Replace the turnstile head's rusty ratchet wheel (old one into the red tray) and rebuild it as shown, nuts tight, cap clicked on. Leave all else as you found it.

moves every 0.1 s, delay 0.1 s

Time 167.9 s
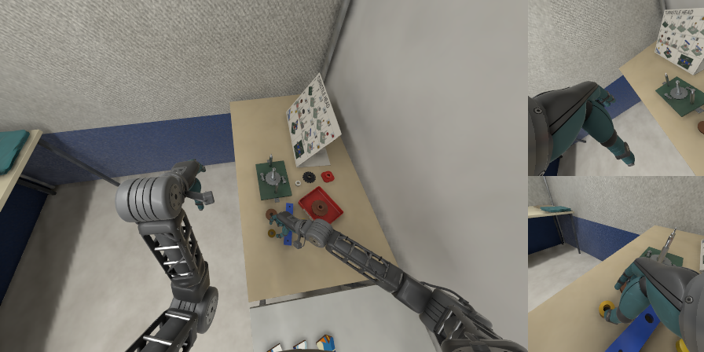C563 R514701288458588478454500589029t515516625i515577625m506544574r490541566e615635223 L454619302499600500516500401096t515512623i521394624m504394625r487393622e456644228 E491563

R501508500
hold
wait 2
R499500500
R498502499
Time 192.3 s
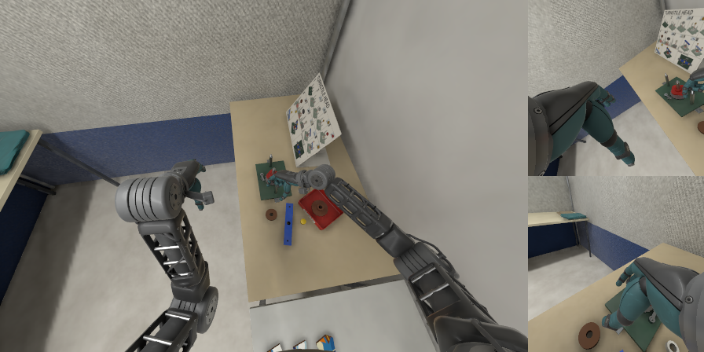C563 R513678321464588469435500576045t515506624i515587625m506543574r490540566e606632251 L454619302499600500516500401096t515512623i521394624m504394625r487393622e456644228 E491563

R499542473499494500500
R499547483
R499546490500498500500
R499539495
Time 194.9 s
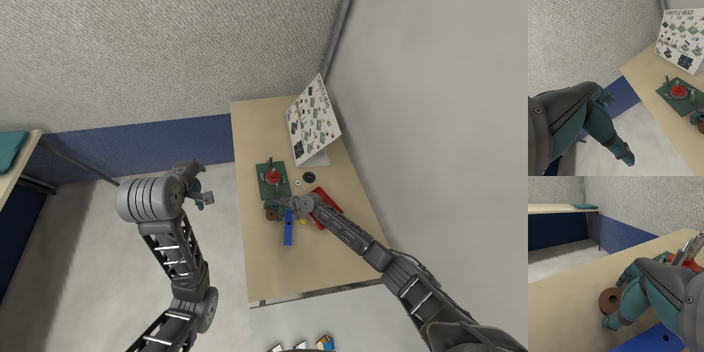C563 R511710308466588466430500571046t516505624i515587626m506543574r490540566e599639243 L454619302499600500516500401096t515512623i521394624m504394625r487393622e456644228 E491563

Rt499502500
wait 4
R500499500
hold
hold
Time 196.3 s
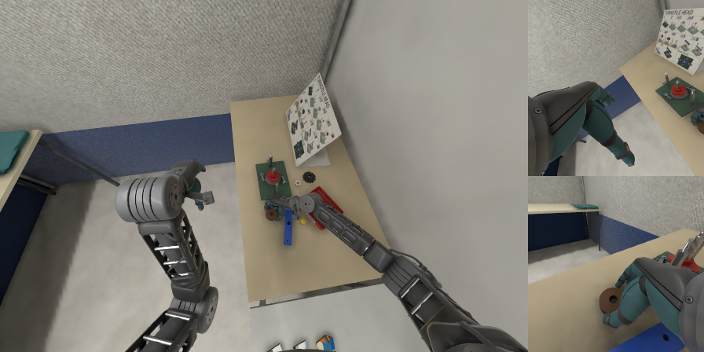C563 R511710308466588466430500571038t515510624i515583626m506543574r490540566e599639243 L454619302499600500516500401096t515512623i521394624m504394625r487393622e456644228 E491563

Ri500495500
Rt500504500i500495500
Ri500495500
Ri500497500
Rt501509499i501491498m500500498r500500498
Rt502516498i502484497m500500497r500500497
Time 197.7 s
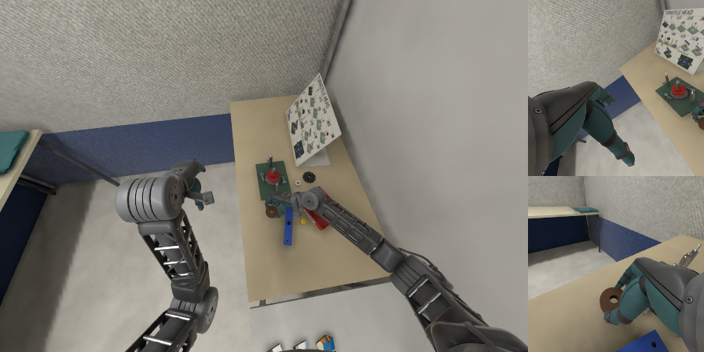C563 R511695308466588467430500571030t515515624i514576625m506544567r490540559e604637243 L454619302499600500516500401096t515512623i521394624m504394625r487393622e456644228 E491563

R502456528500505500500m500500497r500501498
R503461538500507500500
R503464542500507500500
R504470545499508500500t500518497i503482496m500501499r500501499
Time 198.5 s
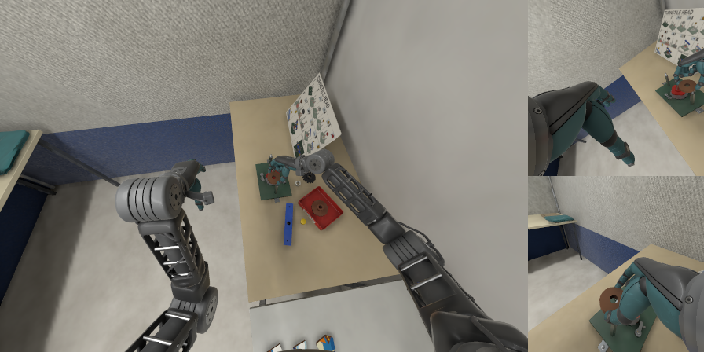C563 R513670340460588473445500584031t514515624i515576625m506544563r490543556e600630259 L454619302499600500516500401096t515512623i521394624m504394625r487393622e456644228 E491563

R503507539501507500500
R501515526501505500500
R501520514
R500517505
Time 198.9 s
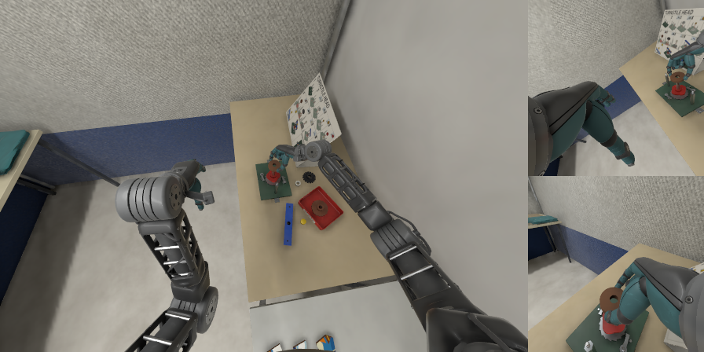C563 R513673354457587477453500588031t514515624i515576625m506545563r490543556e592629266 L454619302499600500516500401096t515512623i521394624m504394625r487393622e456644228 E491563

R500509501
hold
R500500500500501499500
hold
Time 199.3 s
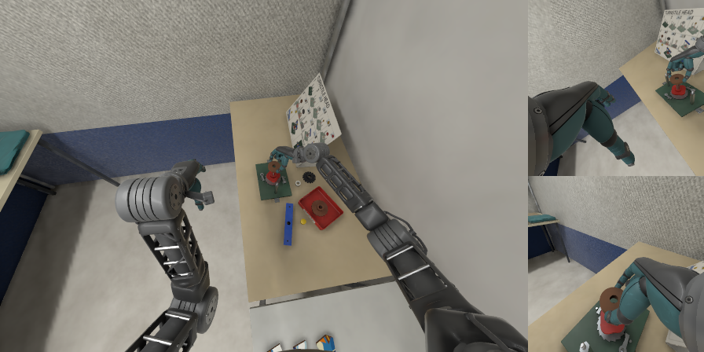C563 R513676355457588478453500588031t514515624i515576625m506544563r490543556e590629266 L454619302499600500516500401096t515512623i521394624m504394625r487393622e456644228 E491563

hold
R501500500
R501502500
R501505500
R500506499
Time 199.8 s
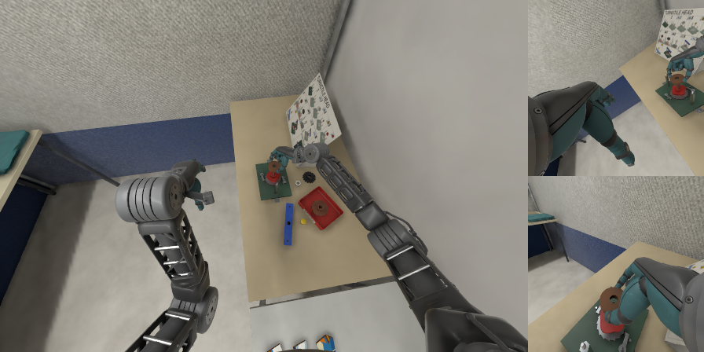C563 R514677355458588478454500589031t514515624i515576625m506545563r490543556e590629266 L454619302499600500516500401096t515512623i521394624m504394625r487393622e456644228 E491563

R500506499
R500506500t503518497i502483497r500501500
R500506500
R500506500
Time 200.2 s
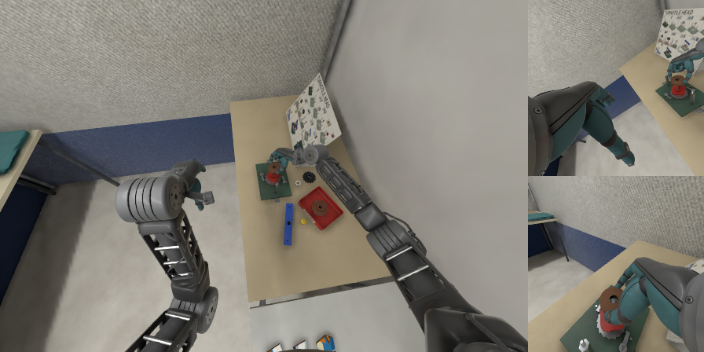C563 R514679355458588478454500589031t514515624i515576625m506544563r490543556e589630266 L454619302499600500516500401096t515512623i521394624m504394625r487393622e456644228 E491563

R500506500
R500506500
R500505500
R500504500
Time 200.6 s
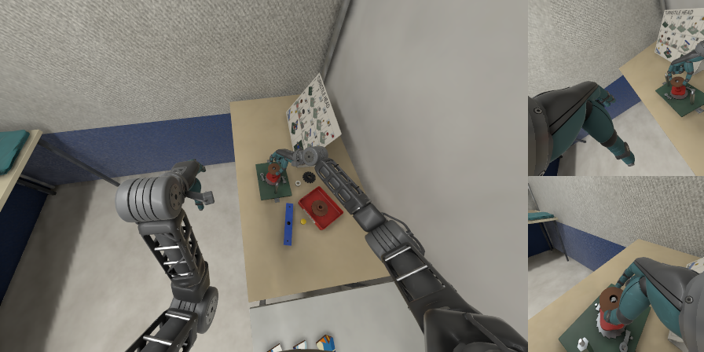C563 R514682355458588478454500589030t515515624i515576625m506544563r490543556e588630266 L454619302499600500516500401096t515512623i521394624m504394625r487393622e456644228 E491563

hold
hold
hold
R500508500
R500517500t500518497
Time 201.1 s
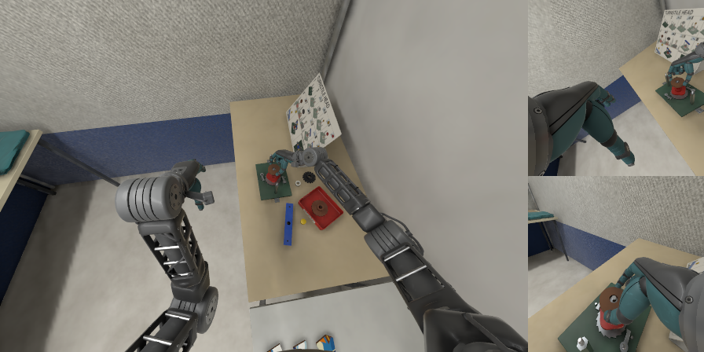C563 R514683355458588478454500589030t515515624i515576625m506544563r490543556e588630266 L454619302499600500516500401096t515512623i521394624m504394625r487393622e456644228 E491563

R500524500
R500523500
R500518501
R500512501
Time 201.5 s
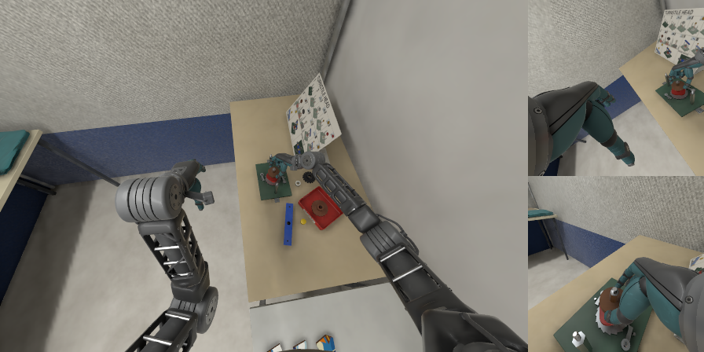C563 R514691355458588478454501589030t514515624i515576625m506544563r490543556e585631266 L454619302499600500516500401096t515512623i521394624m504394625r487393622e456644228 E491563

R500506501
R500502500
hold
hold
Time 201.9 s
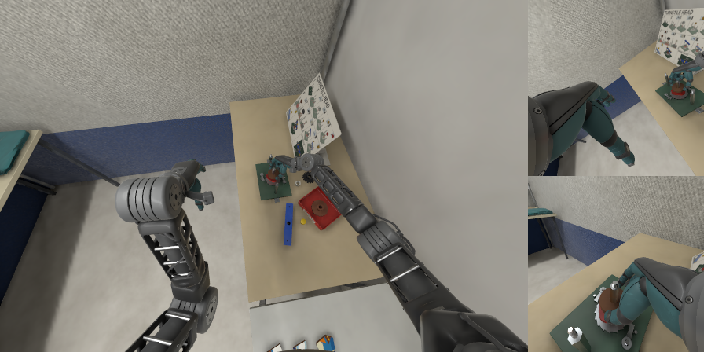C563 R514694355458588478454500589030t514515624i515576625m506545563r490543556e583632266 L454619302499600500516500401096t515512623i521394624m504394625r487393622e456644228 E491563

Rt501514498i501486498
Rt500505500i500495500
Rt500499500i500501500
Rt500497500i500503500
Rt500495500i500505500
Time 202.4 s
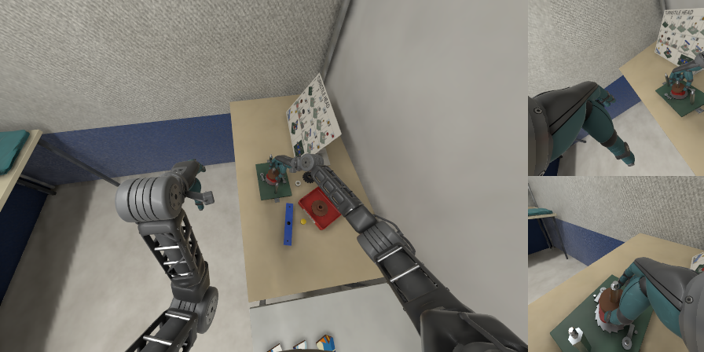C563 R514694355458588478454500589033t514513624i515578626m506544563r490543556e583632266 L454619302499600500516500401096t515512623i521394624m504394625r487393622e456644228 E491563

Rt500491500i500511500m500499505r500498504
Rt501493500i500509500m500498507r500497506
Rt501497500i500505500m500498508r500498507
R500499500m500500506r500499506
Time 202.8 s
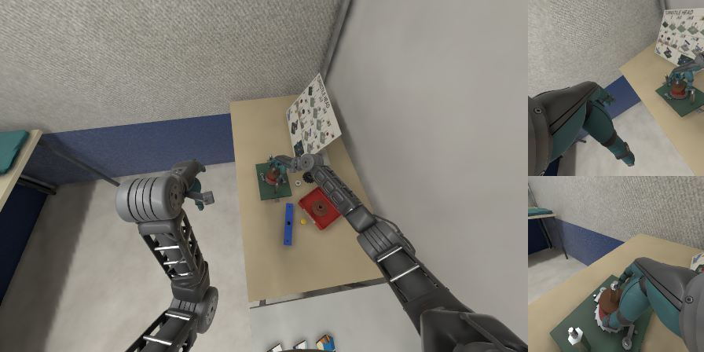C563 R514694355458588478454500589045t515506624i515588626m506543568r490541560e583632266 L454619302499600500516500401096t515512623i521394624m504394625r487393622e456644228 E491563

R500492500m500501504
R500484500m500501503r500500503
R501474500
R501467500r500500501
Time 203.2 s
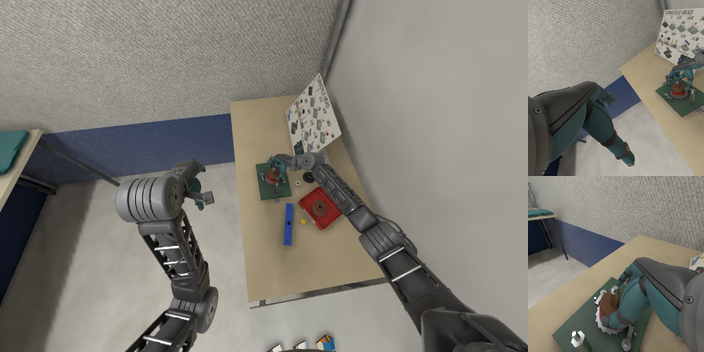C563 R514690355458588478454500589044t515506624i515587626m506543574r490541565e585632265 L454619302499600500516500401096t515512623i521394624m504394625r487393622e456644228 E491563

R500462500
R500460500
R503456500500501501500e517490504
R508452500500502500500
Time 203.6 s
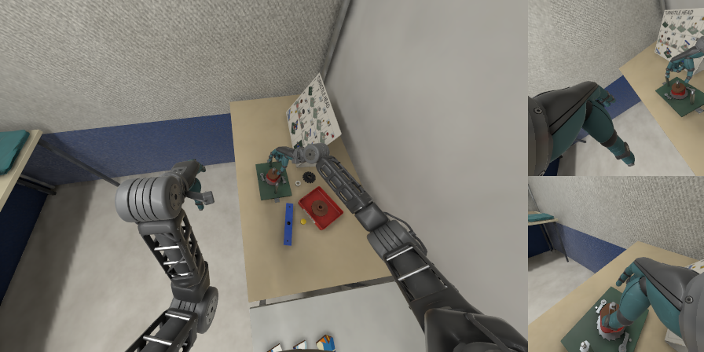C563 R514674355458588478454500589044t515506624i515587626m506543574r490541566e590630266 L454619302499600500516500401096t515512623i521394624m504394625r487393622e456644228 E491563

R518456500500505500500
R527464501500508500500
R540481501499513501500
R549491502499516501500
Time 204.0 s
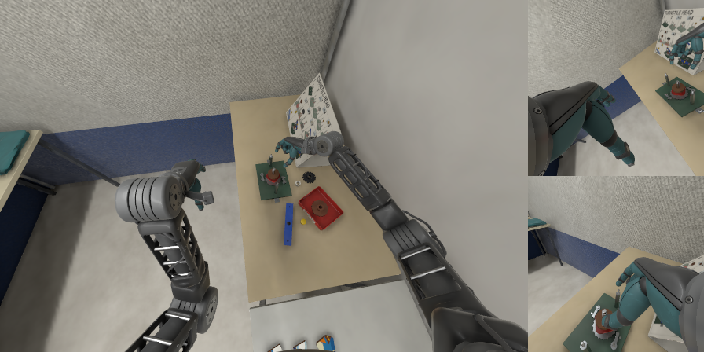C563 R522658355456588482462500592044t515506624i515587626m506543574r490541566e599626266 L454619302499600500516500401096t515512623i521394624m504394625r487393622e456644228 E491563

R555501502499518500500
R556503502500518500500
R556506502500518500500
R555509502500518500500
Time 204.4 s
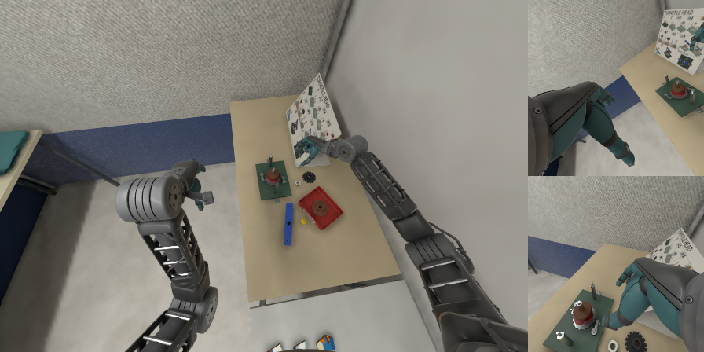C563 R543658357452588493486500599044t515506624i515587626m506543574r490541566e611625257 L454619302499600500516500401096t515512623i521394624m504394625r487393622e456644228 E491563

R549519502500517500500
R541530502500514500500
R529543501500510500500
R520550501500506500500
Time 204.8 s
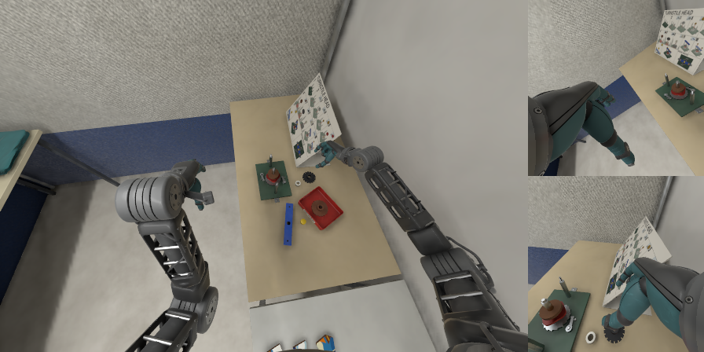C563 R562666358452588503507500600044t515506624i515587626m506543574r490541566e618625248 L454619302499600500516500401096t515512623i521394624m504394625r487393622e456644228 E491563

R509555500500503500500
R503556500
R500556501
R499553501
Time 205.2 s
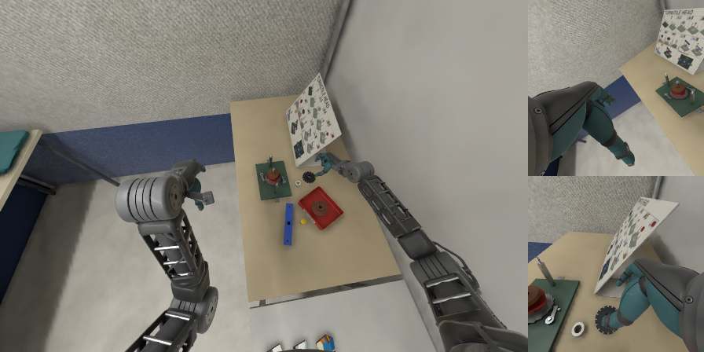C563 R566688358452587505511500599044t515506624i515587626m506543574r490541566e614629246 L454619302499600500516500401096t515512623i521394624m504394625r487393622e456644228 E491563

R500543500
R500530500
R501515500
R500506501
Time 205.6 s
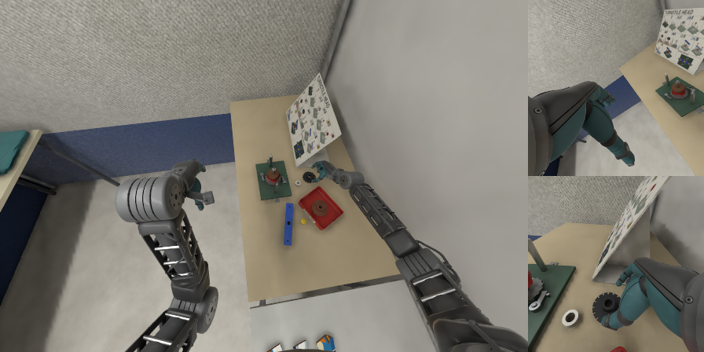C563 R566704358452587505511500599044t515506624i515587626m506543574r490541566e607633248 L454619302499600500516500401096t515512623i521394624m504394625r487393622e456644228 E491563

hold
hold
hold
R499501500t500511500i500490500
R498503500
